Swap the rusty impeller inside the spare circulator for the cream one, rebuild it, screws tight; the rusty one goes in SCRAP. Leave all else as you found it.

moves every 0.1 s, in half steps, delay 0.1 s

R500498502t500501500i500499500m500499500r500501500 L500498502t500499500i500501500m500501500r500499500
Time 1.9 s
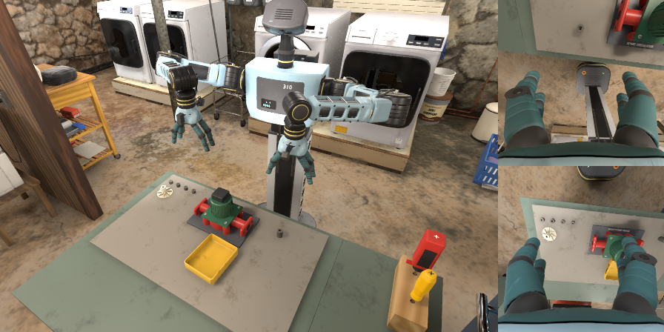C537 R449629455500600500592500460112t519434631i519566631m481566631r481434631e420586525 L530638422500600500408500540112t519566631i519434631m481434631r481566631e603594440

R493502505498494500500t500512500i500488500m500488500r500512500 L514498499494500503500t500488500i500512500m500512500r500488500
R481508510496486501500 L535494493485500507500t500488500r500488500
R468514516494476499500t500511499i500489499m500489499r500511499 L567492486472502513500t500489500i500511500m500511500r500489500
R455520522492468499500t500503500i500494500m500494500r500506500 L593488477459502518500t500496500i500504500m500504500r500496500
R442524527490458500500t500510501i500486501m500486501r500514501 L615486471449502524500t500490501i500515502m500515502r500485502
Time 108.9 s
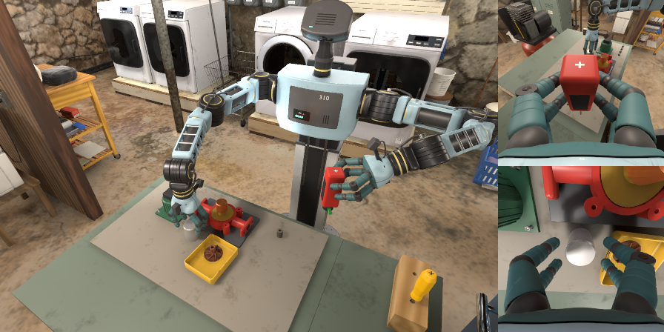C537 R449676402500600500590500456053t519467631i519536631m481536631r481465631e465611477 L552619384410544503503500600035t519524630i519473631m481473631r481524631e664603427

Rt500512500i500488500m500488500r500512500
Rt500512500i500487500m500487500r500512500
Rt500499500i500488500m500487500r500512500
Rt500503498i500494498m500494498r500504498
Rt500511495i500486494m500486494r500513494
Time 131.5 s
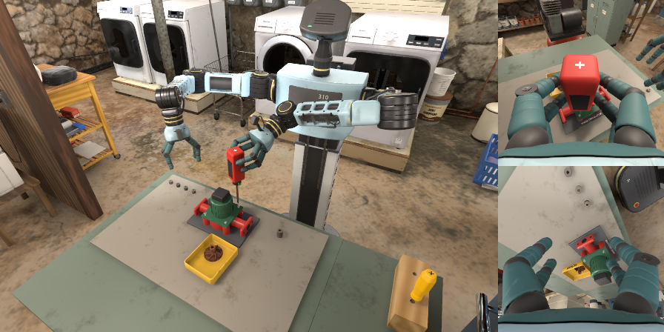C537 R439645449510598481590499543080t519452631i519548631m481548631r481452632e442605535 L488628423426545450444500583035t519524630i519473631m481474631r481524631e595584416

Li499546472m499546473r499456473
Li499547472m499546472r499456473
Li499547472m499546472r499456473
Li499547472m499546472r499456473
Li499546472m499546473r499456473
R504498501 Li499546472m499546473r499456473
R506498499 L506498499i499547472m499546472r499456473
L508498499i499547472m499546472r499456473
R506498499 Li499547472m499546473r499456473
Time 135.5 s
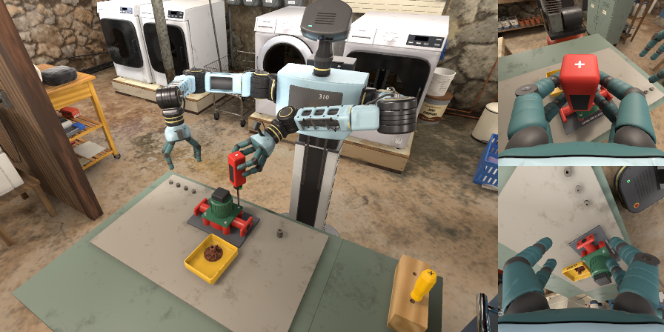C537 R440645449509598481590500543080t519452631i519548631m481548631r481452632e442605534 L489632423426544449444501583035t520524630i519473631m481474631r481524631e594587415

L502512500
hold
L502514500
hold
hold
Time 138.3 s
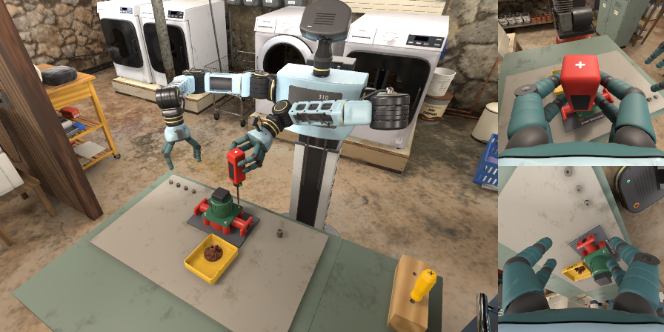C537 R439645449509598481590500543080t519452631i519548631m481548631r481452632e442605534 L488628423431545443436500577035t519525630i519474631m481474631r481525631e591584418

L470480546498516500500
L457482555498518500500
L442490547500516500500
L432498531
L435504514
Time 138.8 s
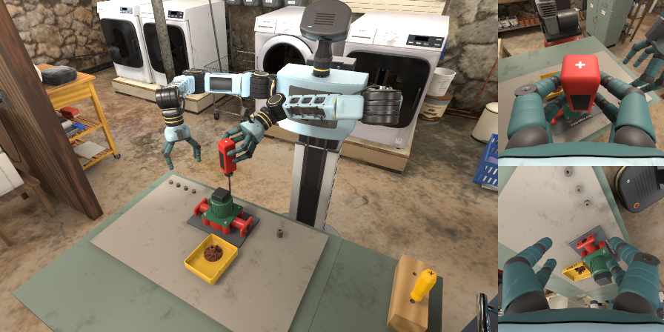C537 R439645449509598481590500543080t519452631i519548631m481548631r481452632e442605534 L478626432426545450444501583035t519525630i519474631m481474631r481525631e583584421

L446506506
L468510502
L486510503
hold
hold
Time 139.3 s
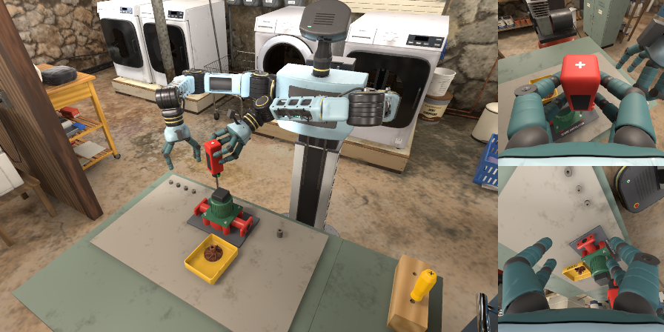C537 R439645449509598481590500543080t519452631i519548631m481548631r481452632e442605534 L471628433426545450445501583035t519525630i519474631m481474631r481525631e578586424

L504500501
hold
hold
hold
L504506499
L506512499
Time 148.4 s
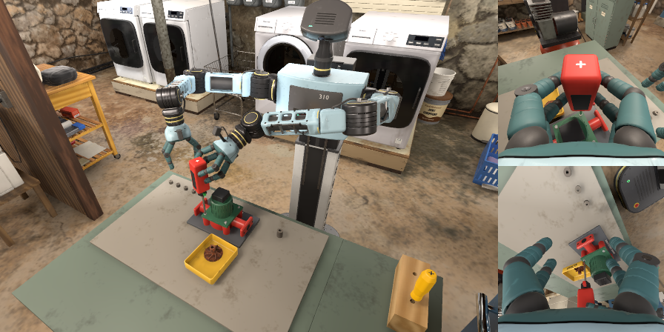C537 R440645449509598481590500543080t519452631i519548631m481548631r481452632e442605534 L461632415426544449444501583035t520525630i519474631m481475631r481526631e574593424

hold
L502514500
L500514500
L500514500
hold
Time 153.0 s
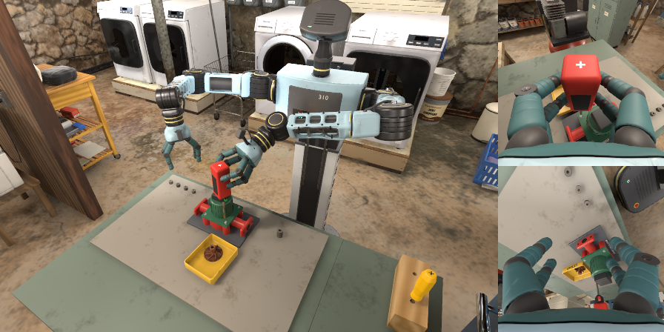C537 R439645449509598481590500543080t519452631i519548631m481548631r481452632e442605534 L478628405426545450444500583035t520525630i519474631m481475631r481526631e593591414

L506512501e498502500
L506516501
L507514503
L505512503
L504514501
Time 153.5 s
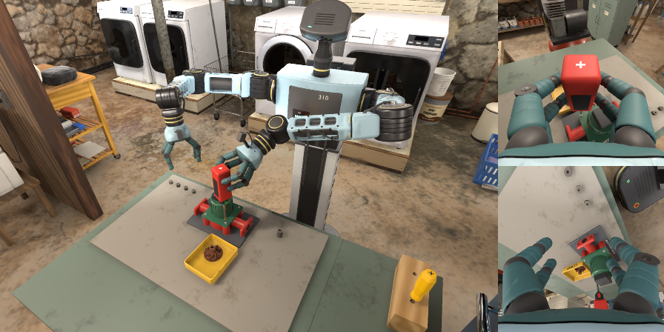C537 R439645449509598481590500543080t519452631i519548631m481548631r481452632e442605534 L479631405426545450444500583035t520525630i519474631m481475631r481526631e593591414

L504514501
L504516501
hold
hold
hold
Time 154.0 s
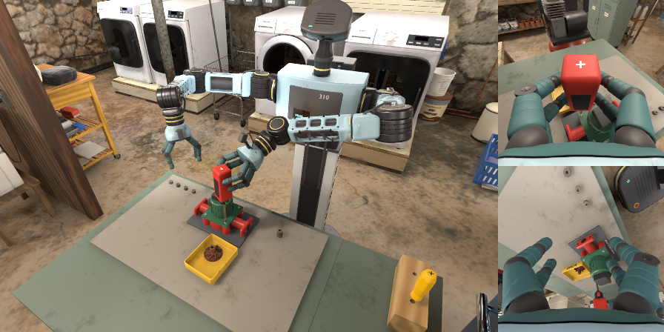C537 R440644449509598481590500543080t519452631i519548631m481548631r481452632e442605534 L479631405425543450444500583035t520525630i519474631m481475631r481526631e593592414

hold
hold
hold
hold
hold
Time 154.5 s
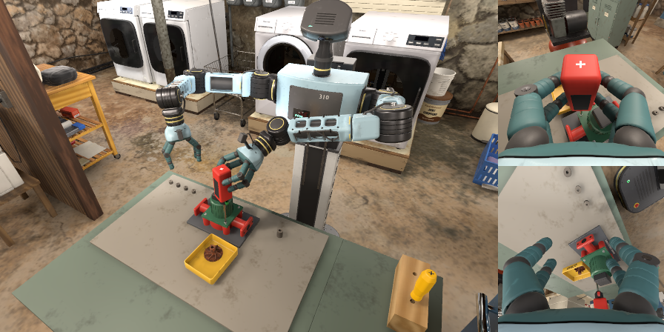C537 R440645449509598481590500543080t519452631i519548631m481548631r481452632e442605534 L479632405425543450444500583035t520525630i519474631m481475631r481526631e593592414

hold
L502514500
hold
hold
L502512500
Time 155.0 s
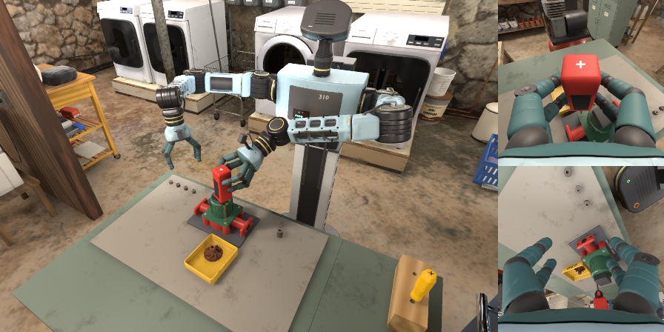C537 R439645449509598481590500543080t519452631i519548631m481548631r481452632e442605534 L479632405425544450444500583035t520525630i519474631m481475631r481526631e593592414

hold
hold
hold
L502514500
hold
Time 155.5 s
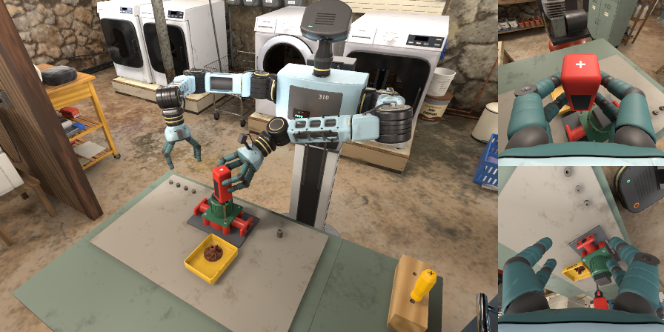C537 R439645449509598481590500543080t519452631i519548631m481548631r481452632e442605534 L479632405425544450444500583035t520525630i519474631m481475631r481526631e593593414

hold
hold
hold
hold
hold
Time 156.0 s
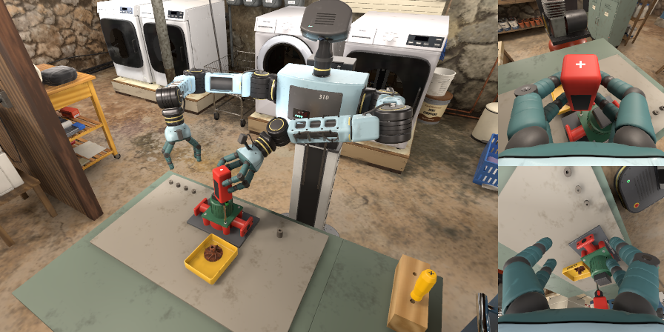C537 R439645449509598481590500543080t519452631i519548631m481548631r481452632e442605534 L479632405425544450444500583035t520525630i519474631m481475631r481526631e593593414

L502512500
hold
L502512500
hold
L502512500
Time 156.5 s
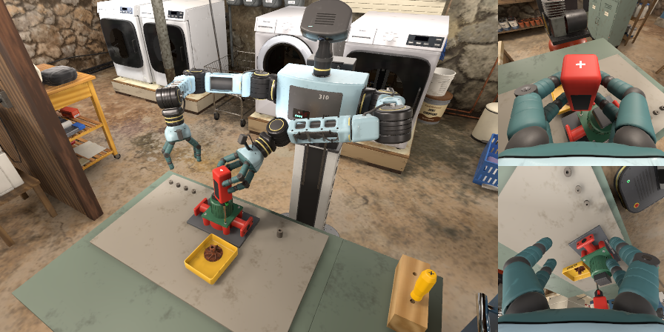C537 R440645449509598481590500543080t519452631i519548631m481548631r481452632e442605534 L479633405425544450444500583035t520525630i519474631m481475631r481526631e593593414

hold
L500514500
L502514502502502498500
hold
hold
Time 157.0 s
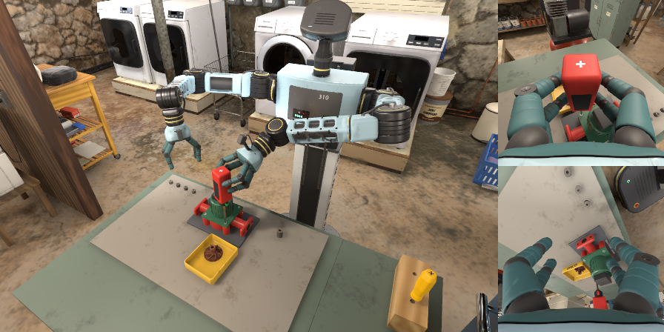C537 R439645449509598481590500543080t519452631i519548631m481548631r481452632e442605534 L479633405426544449443500582035t520525630i519474631m481475631r481526631e592593414

hold
L500508502500500498500
L500504502502494498500
L500500502502490498500
L500494502502486498500
L501490504500488500500
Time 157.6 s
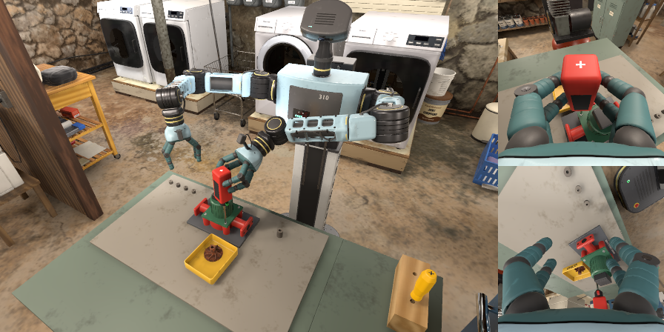C537 R439645449509598481590500543080t519452631i519548631m481548631r481452632e442606534 L479633405429545446439500579035t520525630i519474631m481475631r481526631e590592415

L501482504500492500500
L505470503
L509462502500500500500
L523458494
L540458483
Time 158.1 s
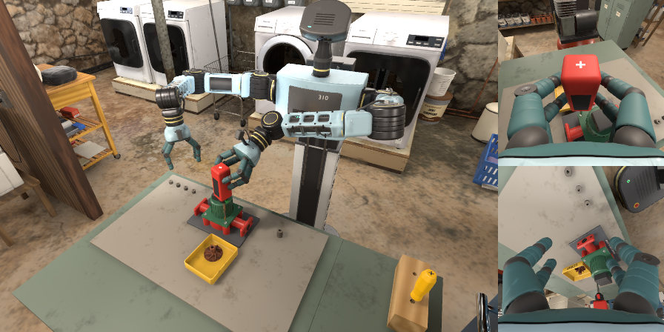C537 R439645449509598481590500543080t519452631i519548631m481548631r481452632e442605534 L479628405432545443436500577035t520525630i519474631m481475631r481526631e591590416

L568462471498498500500
L594468460498496500500e586480482
L614478457500492500500e605484483
L626486456500490500500e613494485
L632492457500490500500e619500492
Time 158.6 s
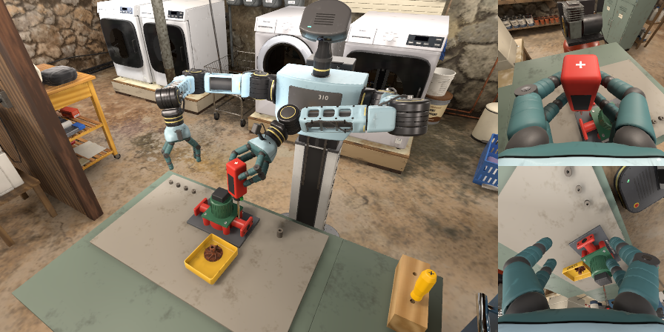C537 R439645449509598481590499543080t519452631i519548631m481548631r481452632e442606534 L495622398433545441434500575035t520525630i519474631m481475631r481526631e609586412

L634496455500490500500e622504500
L634496455500488500500
L634496455500488500500
L634496455500488498500
L634496455500488498500
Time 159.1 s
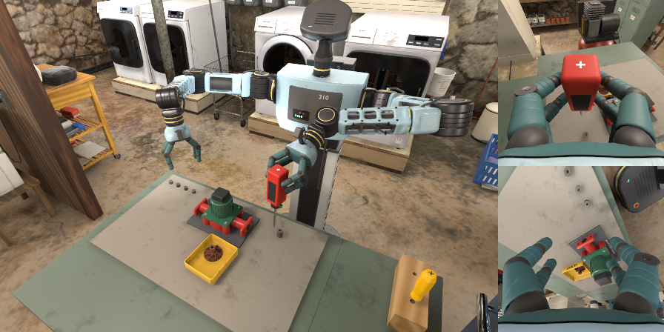C537 R439645449509598481590499543080t519452631i519548631m481548631r481452632e442605534 L520621389437544437429500571035t520525630i519474631m481475631r481526631e630588413

L632496457500488500500e618530545
L632496457500488500500e614534554
L632498457500488500500e611540563
L634496457500488500500
L634496455500488500500
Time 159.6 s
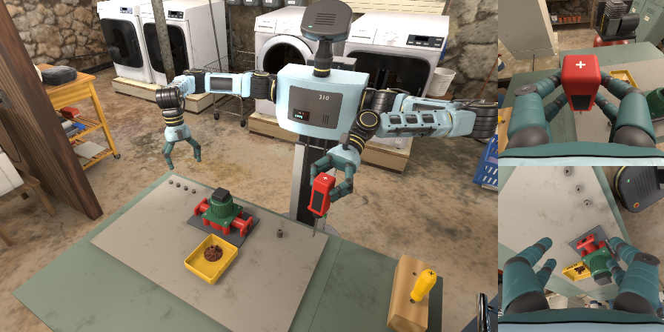C537 R439645449509598481590499543080t519452631i519548631m481548631r481452632e442605534 L550620378442544431423500564035t520525630i519474631m481475631r481526631e660597425

L634496455500488498500
L632496455500488498500
L632496457500488498500
L632496457500488500500
L634496457500488500500
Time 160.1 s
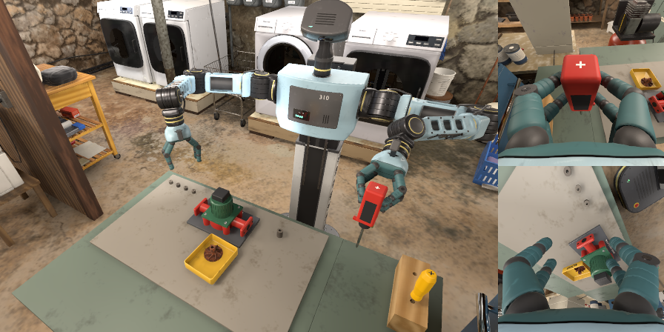C537 R440645449509598481590500543080t519452631i519548631m481548631r481452632e442605534 L577620368448545427419500558035t520525630i519474631m481475631r481526631e675609442

L634496457500490500500e531548570
L631498458500490500500e523544561
L617508462500490500500e515540550
L596522470500490500500e512530543
L564538482
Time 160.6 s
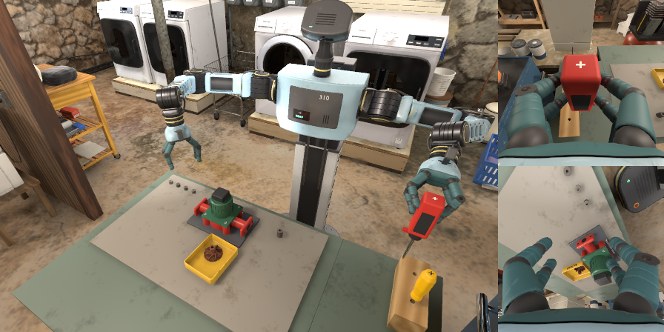C537 R440645449509598481590500543080t519452631i519548631m481548631r481452632e442606534 L601620360453545424415500553035t520525630i519474631m481475631r481526631e680617453

L533548492
L512538500
hold
L501506504
hold
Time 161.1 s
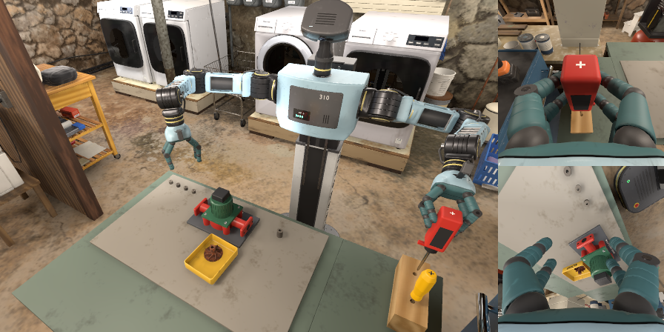C537 R440645449509598481590500543080t519452631i519548631m481548631r481452632e442605534 L609628357455545423414500550035t520525630i519474631m481475631r481526631e681619458

hold
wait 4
L497496505
hold
hold
hold
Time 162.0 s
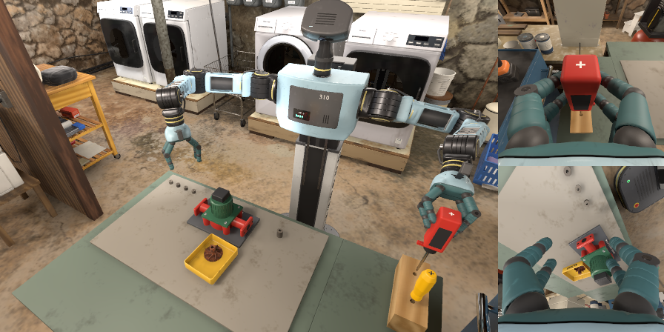C537 R440645449509598481590500543080t519452631i519548631m481548631r481452632e442605534 L609628357455545423414500550035t520525630i519474631m481475631r481526631e681619458

hold
L498504502
L498512500
L498516500
L500518502
L500516502
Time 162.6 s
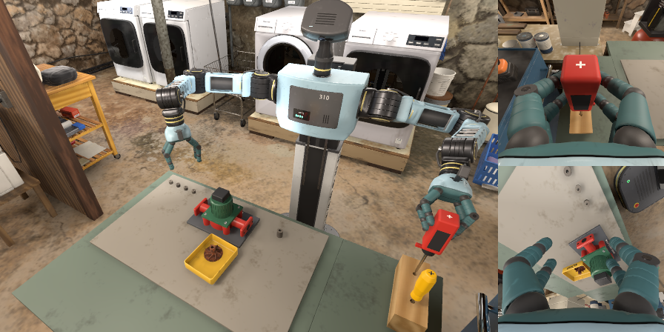C537 R440645449509598481590500543080t519452631i519548631m481548631r481452632e442605534 L608630357455545423414500550035t520525630i519474631m481475631r481526631e681619458

L501516504
L501510504
hold
hold
hold
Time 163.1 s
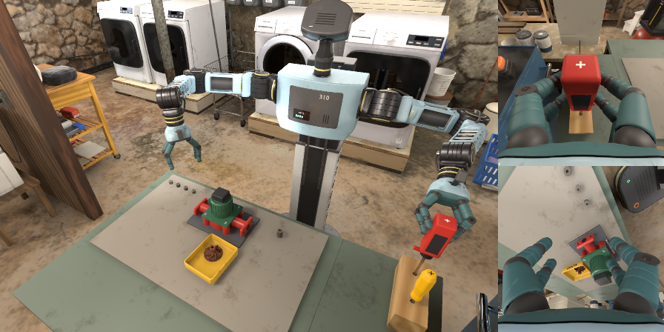C537 R440645449509598481590500543080t519452631i519548631m481548631r481452632e442605534 L608633357455545423414500550035t520525630i519474631m481475631r481526631e681619458

L500508502
L501518504
L501528504
L501532504
L500534502
L500538502
